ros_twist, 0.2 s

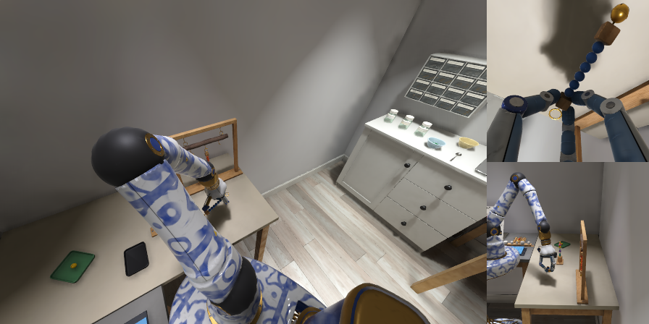R 319 -286 97, 2 -30 -95, 95 -30 11, 16, tips 0 -20 146, 11 7 146, -12 8 146. Base. Camera -17 80 767, 38 -63 -68, -86 -52 0

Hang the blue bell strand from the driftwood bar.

twist: {linear: {x: 0.094, y: -0.184, z: 0.150}, angular: {x: -1.03, y: 0.00, z: 0.65}}
gripper: {position: 0.001}
thumb: {thumb_x: 0.000, thumb_y: 0.000, thumb_z: 0.000}
index: {index_x: 0.002, index_y: -0.007, index_z: -0.001}
middle: {middle_x: -0.005, middle_y: -0.006, middle_z: -0.003}
cmd_vel: {linear: {x: 0.000, y: 0.000}, angular: {z: 0.00}}
